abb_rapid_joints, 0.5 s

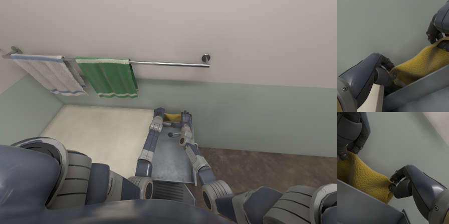R joints -39 14 17 46 -143 -32 145, 591 -29 807, 74 6 -67, 67 5 74, 3, tips 17 43 121, 22 61 126, 4 61 125, -13 56 122, -28 56 109. L joints -70 17 74 70 -34 -15 18, 577 127 807, 41 3 -91, -91 -7 -41, 3, tips 17 -46 121, 20 -64 126, 4 -62 126, -13 -57 122, -28 -57 110. Torso joints 675. Base. Head 9 54. Camera 106 11 1526, 57 9 -81, 15 -99 0
T_ROB_R: MoveAbsJ [-38.7,13.7,16.6,46.2,-143.3,-31.8,145.1], vmax, fine, tool0;
T_ROB_R: g_MoveTo 2.9;
T_ROB_R: Set_thumb [17.0,43.3,121.4];
T_ROB_R: Set_index [22.0,61.0,125.8];
T_ROB_R: Set_middle [3.8,61.4,125.5];
T_ROB_R: Set_ring [-13.2,55.9,122.4];
T_ROB_R: Set_little [-27.7,56.3,109.4];
T_ROB_L: MoveAbsJ [-69.7,17.4,74.4,69.9,-34.0,-14.8,18.3], vmax, fine, tool0;
T_ROB_L: g_MoveTo 2.7;
T_ROB_L: Set_thumb [16.8,-45.6,120.8];
T_ROB_L: Set_index [20.0,-64.1,125.9];
T_ROB_L: Set_middle [4.0,-62.4,125.7];
T_ROB_L: Set_ring [-13.0,-57.3,122.3];
T_ROB_L: Set_little [-27.8,-57.5,109.5];
Set_torso [675.0];
Set_base [0.0,0.0,0.0];
Set_head [8.6,54.3];

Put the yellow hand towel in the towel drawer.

T_ROB_R: MoveAbsJ [-46.3,6.4,18.1,53.9,-131.0,-32.6,136.7], vmax, fine, tool0;
T_ROB_R: g_MoveTo 0.0;
T_ROB_R: Set_thumb [18.1,62.4,112.1];
T_ROB_R: Set_index [19.8,44.6,119.4];
T_ROB_R: Set_middle [4.3,52.3,121.4];
T_ROB_R: Set_ring [-12.7,55.4,121.5];
T_ROB_L: MoveAbsJ [-89.8,12.7,88.3,75.7,-34.9,-20.1,25.5], vmax, fine, tool0;
T_ROB_L: g_MoveTo 0.3;
T_ROB_L: Set_thumb [18.2,-62.9,112.6];
T_ROB_L: Set_index [19.8,-44.9,118.9];
T_ROB_L: Set_middle [4.7,-54.1,122.1];
T_ROB_L: Set_ring [-12.7,-55.6,121.7];
T_ROB_L: Set_little [-27.8,-57.4,109.5];
Set_base [-0.2,0.1,0.0];
